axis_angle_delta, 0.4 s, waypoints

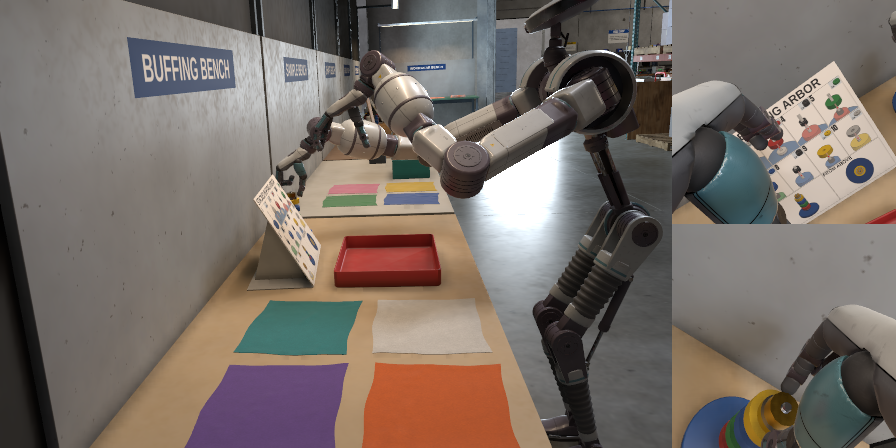R 1006 -158 170, 0 0 -100, 100 1 0, 25, tips 21 27 153, 22 89 155, 9 55 92. L 776 151 376, 0 0 -100, -100 0 0, 119, tips 22 14 152, 30 -130 154, 6 -130 154. Base. Camera 614 2005 586, 10 -96 -24, -99 -9 -5

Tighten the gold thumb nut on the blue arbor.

right position: 0.0 0.0 0.4; rotation: -0.89 -0.14 -0.43 0.5; gripper: 2.5; thumb: 0.0 0.0 0.0; index: 0.0 0.0 0.0; middle: 0.0 0.0 -0.1
left position: 0.0 0.0 0.0; rotation: -0.98 0.03 -0.21 0.1
base: -0.1 0.0 0.0
